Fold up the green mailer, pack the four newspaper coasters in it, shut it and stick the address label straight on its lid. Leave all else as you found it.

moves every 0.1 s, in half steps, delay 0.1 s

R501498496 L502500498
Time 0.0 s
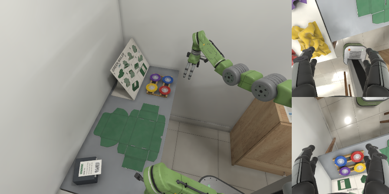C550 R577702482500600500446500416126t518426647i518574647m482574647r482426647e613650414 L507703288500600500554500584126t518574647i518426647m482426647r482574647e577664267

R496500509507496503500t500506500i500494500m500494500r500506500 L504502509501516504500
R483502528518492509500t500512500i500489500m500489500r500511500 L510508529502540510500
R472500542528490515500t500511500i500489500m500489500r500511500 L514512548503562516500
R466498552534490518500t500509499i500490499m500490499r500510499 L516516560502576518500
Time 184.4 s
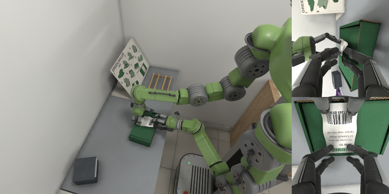C550 R486732403495600501466500406032t518476646i518524646m482524647r482476647e566672400 L510727394414535538533594489013t518516646i518488647m482485647r482515646e589700297

R504528499 L500498500499500496500
R504532499
R504532499500500500500t500500501i500502501
Rt500502500i500497500m500495499r500505499
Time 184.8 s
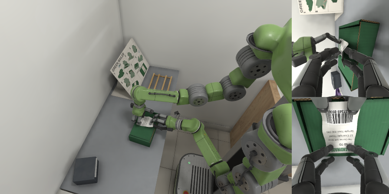C550 R486733403495600502466500406032t519475646i518523645m482524647r482476647e565672400 L510727394415537538535593488013t518517647i518488647m482485647r482516646e589700298

Rt500507499i500490498m500488497r500512497 Lt500501500i500494500m500497500r500502500
Rt500512497i500483495m500481494r500519494
Rt500513497i500482495m500484494r500516494
Rt500509499i500492498m500494498r500506498 L496500501m500499500
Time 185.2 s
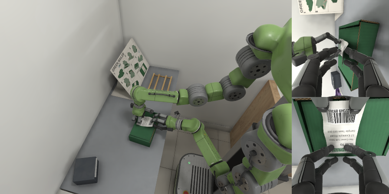C550 R486733404496600503466501406018t519479644i518513642m482511643r482489643e565673400 L511727394415537538535593488019t518518647i518483647m482483647r482517646e589700298

Rt500495504i500515505m500516505r500484505 L494502501
Rt499493505 L492502500
Rt499492505
Ri500511503m500507501
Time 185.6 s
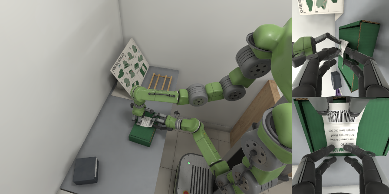C550 R486733403495600503466502406023t519478645i518517644m482520646r482479646e565673400 L510727394415537538535593488020t518518647i518482647m482482647r482518646e589700298

Rt499494504i500510503m500505501
Ri500510503m500505501 L496502501t500500499
R504534497i500510503 L498502500
R504538497t499494503i500510503 L500502500500502500500
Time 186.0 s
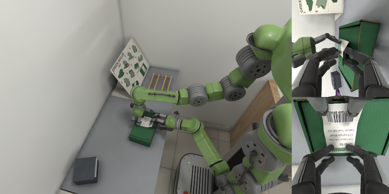C550 R486733403496600503466501406029t519477647i518522645m482525647r482476647e565672400 L510727394415537538535593488020t518518646i518482647m482482647r482518646e589700298

Ri500510503 L500502498500506500500
R504540497i500511503 L500502498500508500500t500499500
L504500499500508500500
Rt499493502i500512503 L506500499500508500500
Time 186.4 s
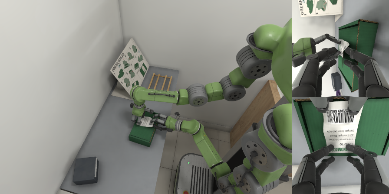C550 R486733403496600503466502406029t519477647i518522645m482525647r482476647e564672400 L511727393417537541534593486022t518520647i518482647m482482647r482518646e589700296

L507502496500510500500t501497499
Rt499493503i500513504 L509502494502510502500t500499500
Ri500514504m500501500 L509502494502510502500
Rt498493503i500515504 L513502493502510502500
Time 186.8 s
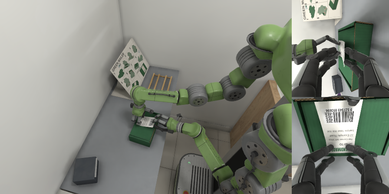C550 R486733403496600503466501406029t519476646i518521645m482525647r482476647e564672400 L513727393419535547532594485020t519518646i518482647m482482647r482518646e591700293

L515504493503510504500
Rt498492503i500516504 L513504493503508504500
Ri500517504m500500501 L507504494501504504500
L500502500500502502500
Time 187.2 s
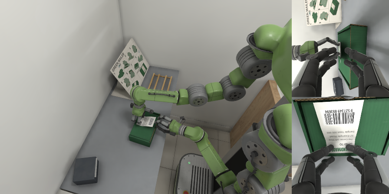C550 R486733403496600503466501406029t518476646i518522645m482526647r482476647e564672400 L517727391421532553529595485020t518518647i518482647m482482647r482518646e593699287

Ri500518504m500499500
Ri500518504
Ri500518504
Rt499492503i500519504
